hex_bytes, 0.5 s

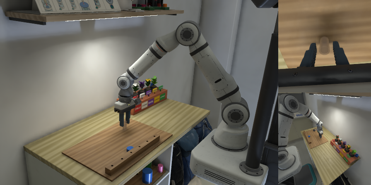R -53 616 1208, -1 100 0, -62 0 -79, 34. Base. Camera 665, 1 35 94, 100 -3 0

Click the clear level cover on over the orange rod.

8047F9813800800800EC5800800800
